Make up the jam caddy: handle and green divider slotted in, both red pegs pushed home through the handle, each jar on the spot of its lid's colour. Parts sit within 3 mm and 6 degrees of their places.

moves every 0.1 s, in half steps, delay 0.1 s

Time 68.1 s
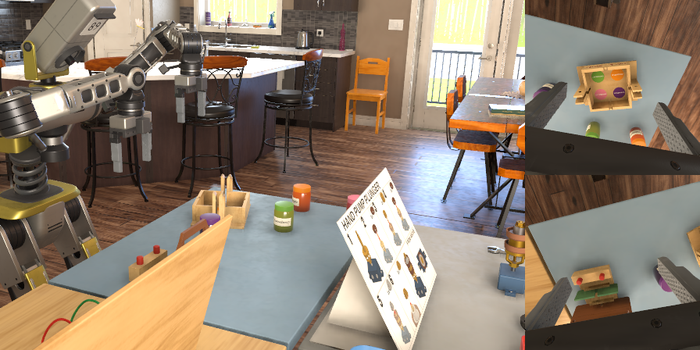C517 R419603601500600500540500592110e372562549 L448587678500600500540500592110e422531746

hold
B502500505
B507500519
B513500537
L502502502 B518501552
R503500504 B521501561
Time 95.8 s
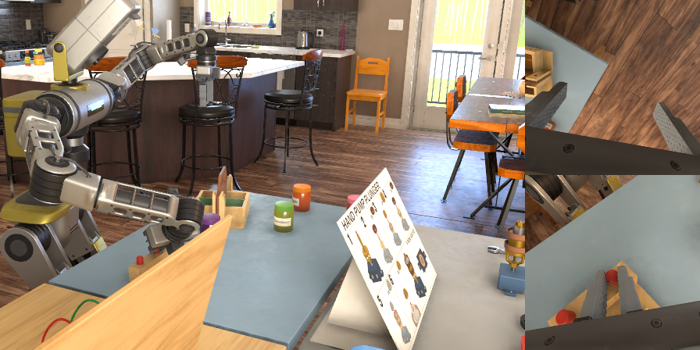C517 R436649580455564562580500559015e392593538 L453587748500600500511500599110e393553782

R500462502
R503438504500500498500
R504424509497498496500
R511438524494494489500e501472496
R517466542490490482500
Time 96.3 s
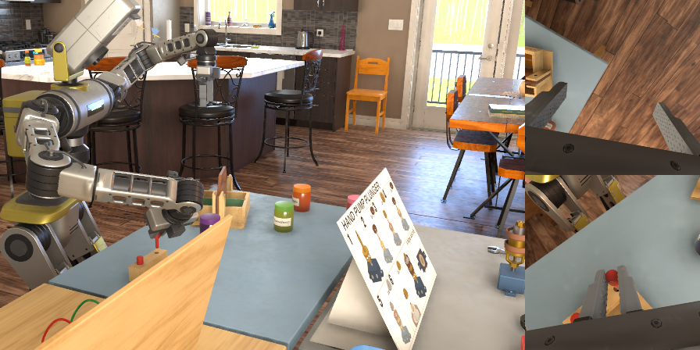C517 R436637580455566561580499560015e390589536 L453587748500600500511500599110e393553782

R524488556487488476500
R528498566484488473500
R524504569483486469500
R522504569483486469500
R518502570483486469500
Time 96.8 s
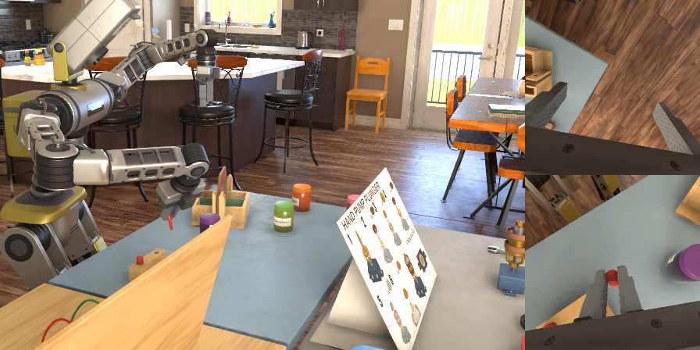C517 R442633595466582547572490569015e396586538 L453587748500600500511500599110e393553782

R514502569483486469500
R508502568483486469500e535488521
R506502568483484469500
R502502569483484469500
R498502570483486469500
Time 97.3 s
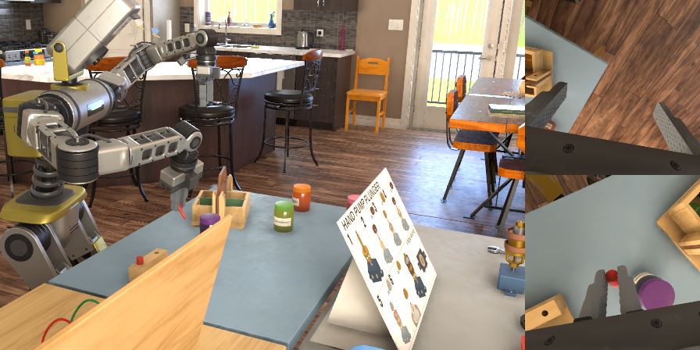C517 R445633614487595529557483580015e405584544 L453587748500600500511500599110e393553782

R494500569483486469500
R491498567483486469500
R487498568483486469500
R481500567484486471500
R477498568484484471500
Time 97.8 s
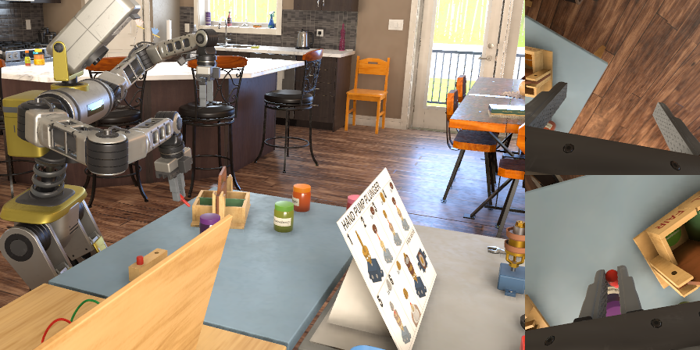C517 R443634633513598513541483590015e418582556 L453587748500600500511500599110e393553783

R479498566481484469500
R485504558481486469500
R496510550483486469500
R513516536483484469500
R529522523484484471500
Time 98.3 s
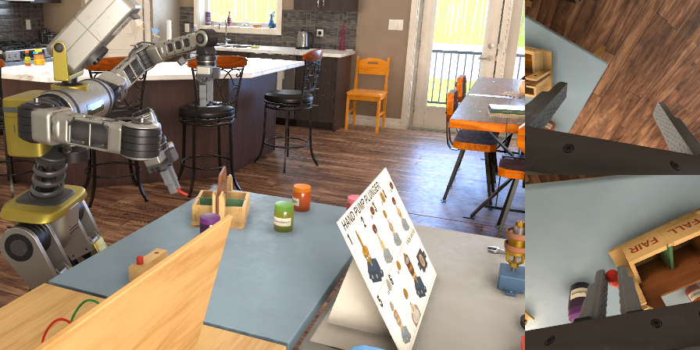C517 R439634649540592501523489597015e431580578 L453587748500600500511500599110e393553783

R545530511484486471500
R551534502484488473500
R545528499487490478500
R530518498493492485500
R516508497
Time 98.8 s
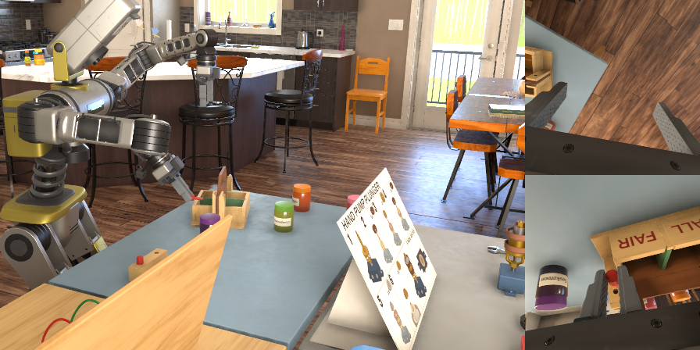C517 R450642652562578495509499600015e434580587 L453587748500600500511500599110e393553783

hold
R500500500
hold
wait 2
R505498495
R510496490
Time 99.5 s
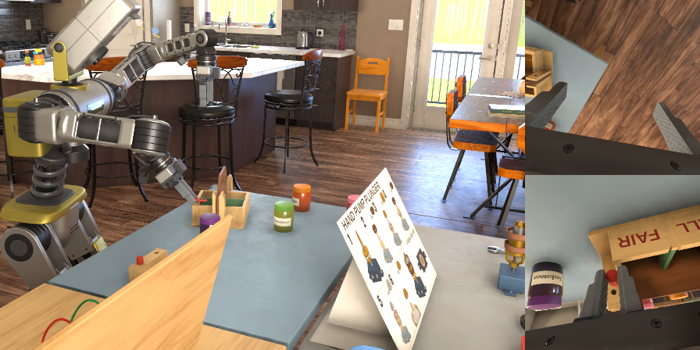C517 R452643652564577495508500600015e434581587 L453587748500600500511500599110e393553783

R512494487
R510496490
R513498493
R516500497
R518500498
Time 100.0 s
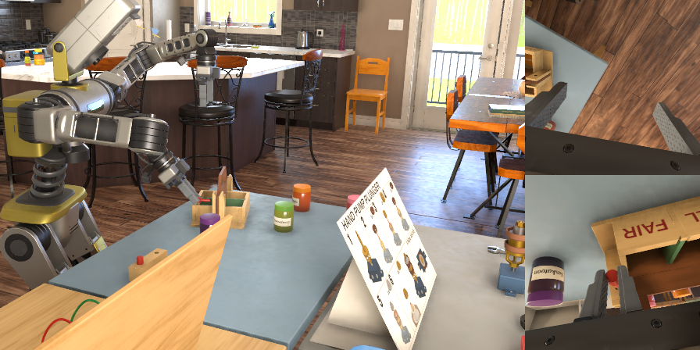C517 R455642649564577495508500600015e433579584 L453587748500600500511500599110e393553783

R520500498
R524498497
R526498497
R524500499
R518500498
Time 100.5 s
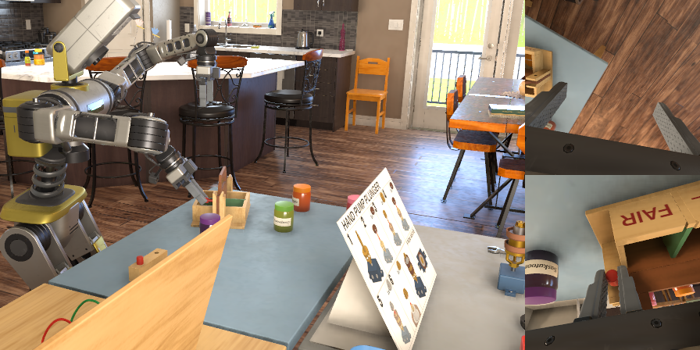C517 R461642649564577495508500600015e433578583 L453587748500600500511500599110e393553783

R510500500
hold
hold
hold
R498500500498500500513
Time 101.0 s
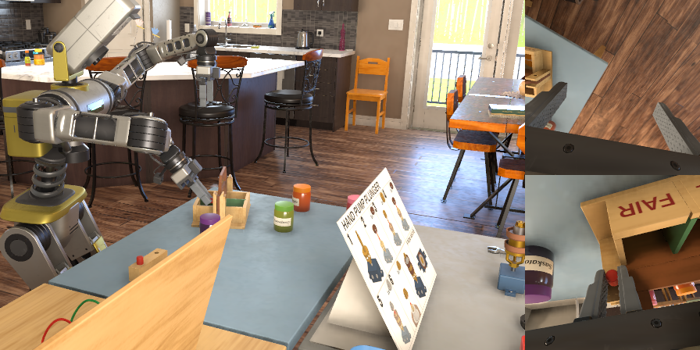C517 R463642649564577495508500600015e433578583 L453587748500600500511500599110e393553783

hold
hold
hold
R496494501
R486482501
R473470497502500502500
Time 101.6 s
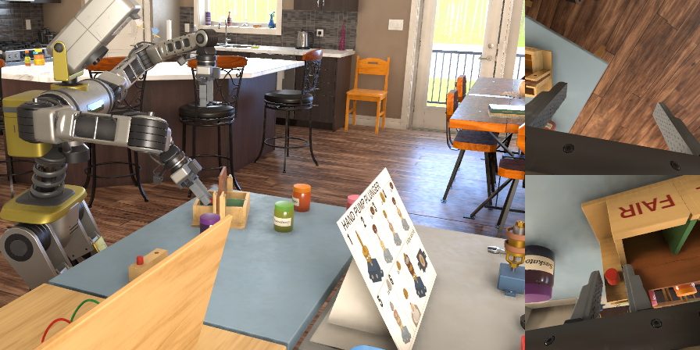C517 R463641649564577495508501600028e433578583 L453587748500600500511500599110e393553783

R465462489503502504500
R466466472506506511503
R472480451510510518500
R477490435513512524500
R477492425516514529500
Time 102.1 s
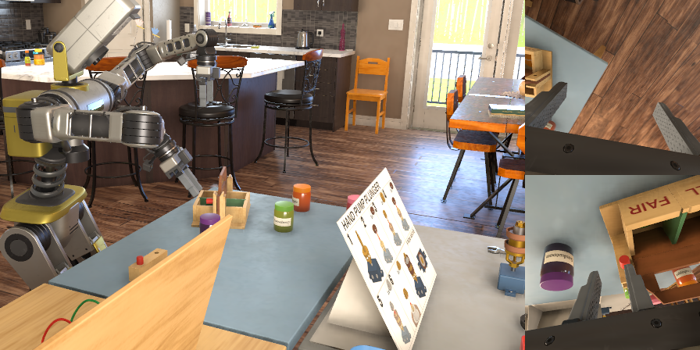C517 R455633643558582496512496599031e430573575 L453587748500600500511500599110e393553783

R476492421517514531500
R476490421517514531500
R476490421516514529504
R474490422516514529500
R474490424517514531505
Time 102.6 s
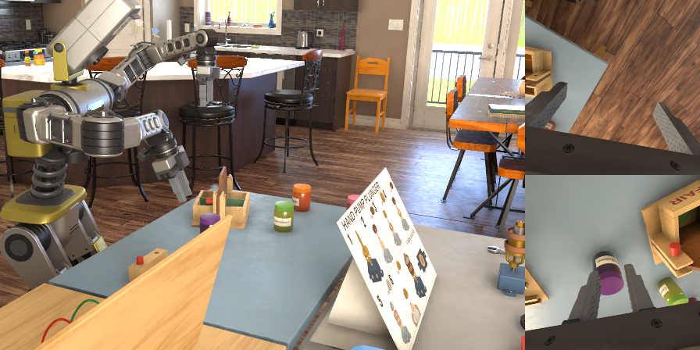C517 R448631622533594504527487595031e413573550 L453587748500600500511500599110e393553783

R476488423517514531500
R476488423517516531500
R474488422517516531500
R474488422516514529500
R474488424516514529500
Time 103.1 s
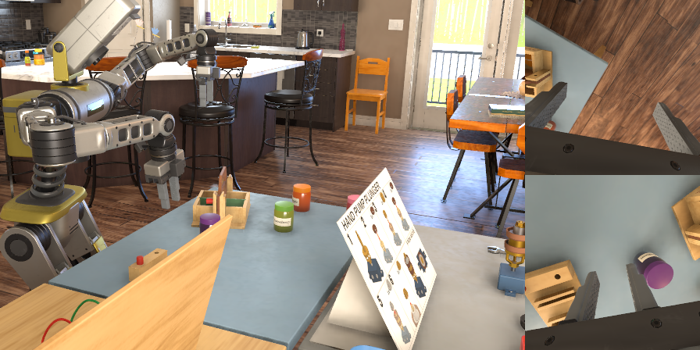C517 R442628601507598517544482588036e392574536 L453587748500600500511500599110e393553783

R476486423517514531500e452496485
R476484423517514531500
R477484425517514531500
R477486425517514531500
R477492429514514530500
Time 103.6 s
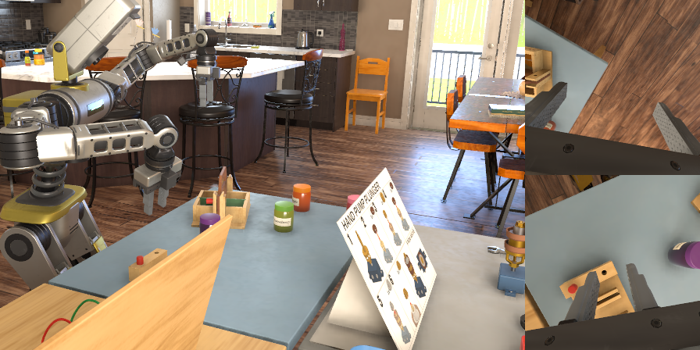C517 R435624580483593533560483578036e379574532 L453587748500600500511500599110e393553783

R479502439514514530500
R482516451517514531500
R486530462517514531500
R489544476514514530500
R493554487514514530500
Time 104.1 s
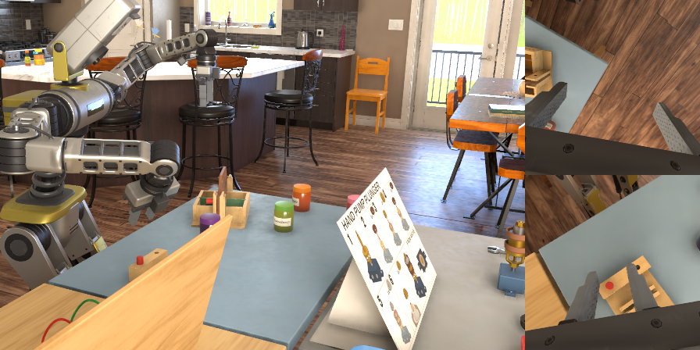C517 R430626565464578551574491567036e378577531 L453587748500600500511500599110e393553783

R497552496513512524500
R498542500509508516500
R498524500504504509500
R498510500
hold
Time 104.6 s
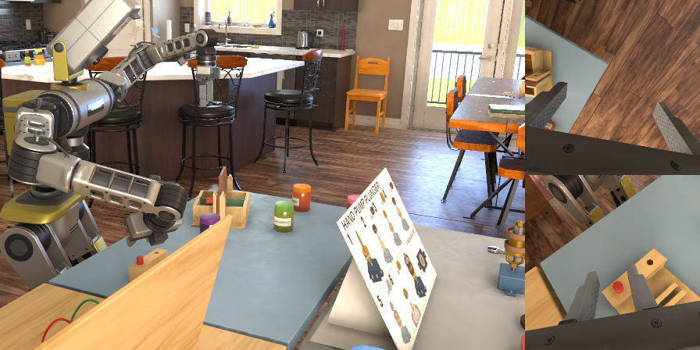C517 R429637564455564562580500559036e384582533 L453587748500600500511500599110e393553783

R500500500
hold
R502506500
R500518500
R500532500500500500494
R500544500e515508505
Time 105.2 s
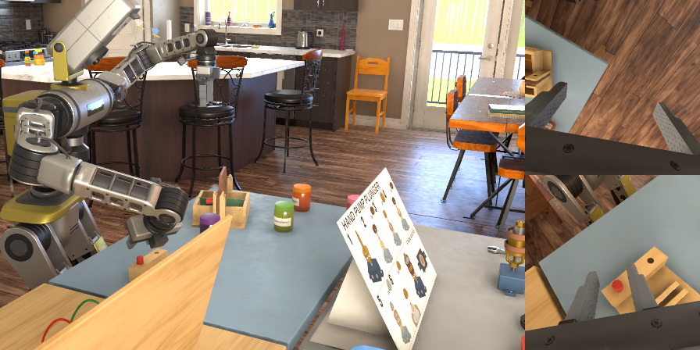C517 R429639563455565561580500559036e385582533 L453587748500600500511500599110e393553783

R500544500
R502532500
R500520500
R500510500
hold
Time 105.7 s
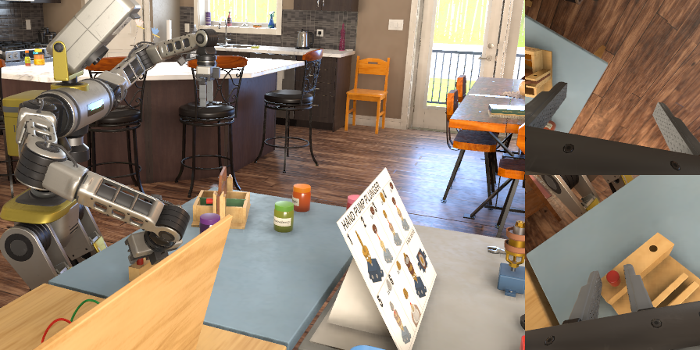C517 R429648563455564562581500559030e387584535 L453587748500600500511500599110e393553783

R500500500
R500498500500502500495
hold
R500500500
hold
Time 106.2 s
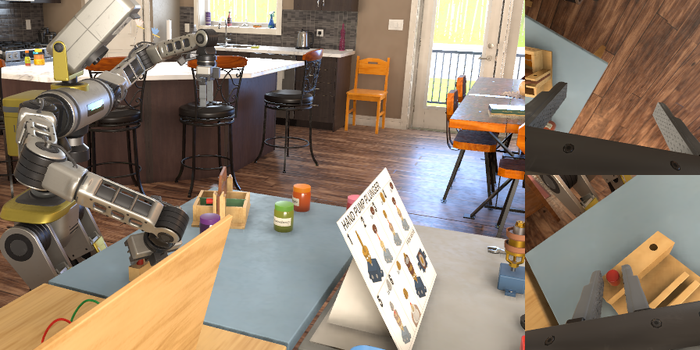C517 R429648563455565562581500559025e387585535 L453587748500600500511500599110e393553783

R500500500500498500475
R500500500
R500500500500500500500
hold
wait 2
R500482500
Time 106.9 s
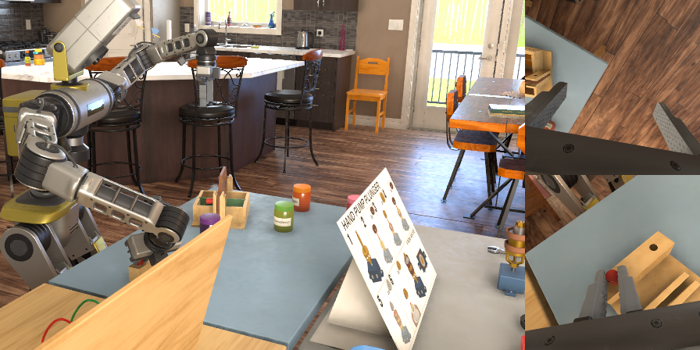C517 R429648563455565562581500559015e387585535 L453587748500600500511500599110e393553783

R500462502
R501440506500500498500
R501428514499498496500
R504440538496496489500
R507464564494494481500
